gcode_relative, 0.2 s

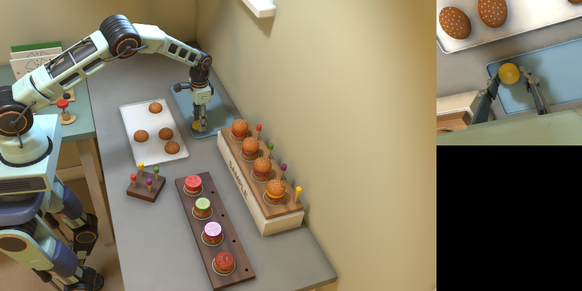R 587 268 42, 1 0 -100, -21 98 0, 52. Base. Camera 426 -918 1044, 15 71 -69, 99 -16 4

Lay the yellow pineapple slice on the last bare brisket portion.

G91 G1 X-0.9 Y-25.7 Z28.7 A0.0 B0.0 C0.0 S51.0
